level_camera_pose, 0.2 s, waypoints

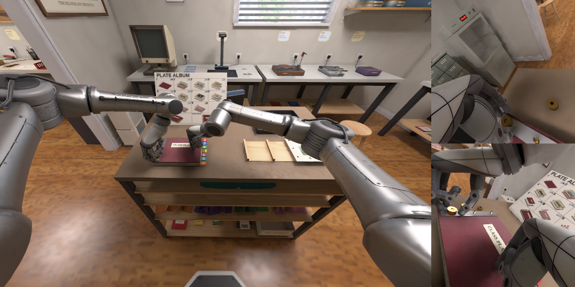R -109 475 498, -18 98 0, -63 -11 77, 0, tips 22 48 87, 20 44 131, 7 47 80, -11 44 72. L -264 465 443, 0 100 -1, 58 1 82, 25, tips 15 -29 134, 26 -70 135, 6 -72 135, -11 -44 71. Base. Head 0 42. Camera 516, 0 67 74, 100 0 0
R473619374482598500437489577000t500500500i500500500m500500500r500500500 L434616361500600499558501582025t500500500i500500500m500500500r500500500 B500500500 E500500

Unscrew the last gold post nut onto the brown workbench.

R473620375482598500437489577000i496511504m499500499 L434616361500600499558501582019t500497500i500505499m500503500 E501500
